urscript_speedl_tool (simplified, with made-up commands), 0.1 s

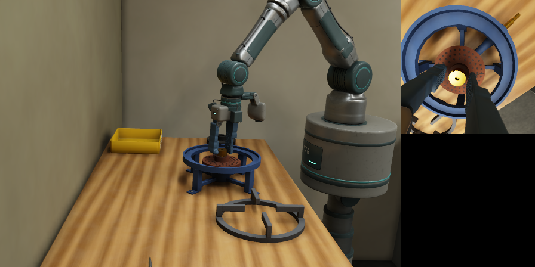R 103 413 1350, -1 100 0, 84 1 55, 46. Camera 522, 1 26 97, 100 -4 0

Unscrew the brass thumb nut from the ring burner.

speedl(in_tool([-0.041, -0.005, -0.005, 0.00, -0.02, 2.05]), a=5)
rq_move(125)
